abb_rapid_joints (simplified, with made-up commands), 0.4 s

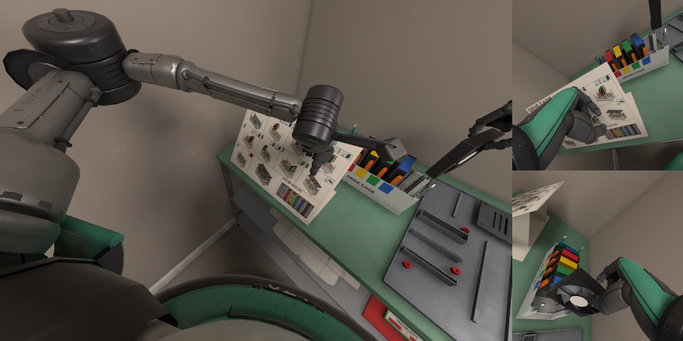R joints 33 67 -10 94 89 -66 -35, 533 -393 306, 28 0 -96, 74 64 22, 11, tips 15 29 124, 16 64 125, 6 45 63, -10 43 56, -22 41 51. L joints 102 27 -99 121 58 -75 85, 400 -41 240, 0 0 -100, -97 26 0, 9, tips 15 -30 124, 15 -63 125, 7 -44 75, -10 -41 66, -22 -39 59. Torso joints 364. Base. Head 17 49. Camera 86 22 567, 61 19 -77, 28 -96 -1
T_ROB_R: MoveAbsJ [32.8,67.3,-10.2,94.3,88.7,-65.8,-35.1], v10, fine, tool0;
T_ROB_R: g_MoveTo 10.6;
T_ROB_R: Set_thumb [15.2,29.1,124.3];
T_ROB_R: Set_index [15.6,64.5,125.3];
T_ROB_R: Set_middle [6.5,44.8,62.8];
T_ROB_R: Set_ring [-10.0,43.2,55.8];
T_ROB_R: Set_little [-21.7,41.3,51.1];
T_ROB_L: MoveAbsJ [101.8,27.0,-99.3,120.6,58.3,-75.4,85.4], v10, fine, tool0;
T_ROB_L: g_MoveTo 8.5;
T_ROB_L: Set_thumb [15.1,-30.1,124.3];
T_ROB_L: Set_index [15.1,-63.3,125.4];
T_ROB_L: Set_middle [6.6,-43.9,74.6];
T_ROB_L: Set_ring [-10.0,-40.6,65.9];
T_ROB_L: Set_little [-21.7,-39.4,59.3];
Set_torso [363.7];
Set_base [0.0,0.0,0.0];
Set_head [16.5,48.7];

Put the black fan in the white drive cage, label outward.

T_ROB_R: MoveAbsJ [46.4,57.8,-16.0,80.6,95.1,-79.6,-56.3], v150, fine, tool0;
T_ROB_R: g_MoveTo 0.0;
T_ROB_R: Set_thumb [16.3,43.9,120.2];
T_ROB_R: Set_index [17.5,50.9,121.3];
T_ROB_R: Set_middle [6.5,44.8,62.7];
T_ROB_R: Set_ring [-10.2,43.5,55.6];
T_ROB_R: Set_little [-21.2,40.8,51.3];
T_ROB_L: MoveAbsJ [101.8,27.0,-99.3,120.7,58.4,-75.5,85.5], v10, fine, tool0;
T_ROB_L: g_MoveTo 8.7;
T_ROB_L: Set_thumb [14.6,-30.5,124.9];
T_ROB_L: Set_index [15.0,-63.2,125.9];
T_ROB_L: Set_middle [6.6,-43.8,74.5];
T_ROB_L: Set_ring [-10.0,-40.7,65.4];
T_ROB_L: Set_little [-21.3,-39.4,58.5];
Set_base [0.0,-0.1,0.0];
Set_head [16.5,48.5];
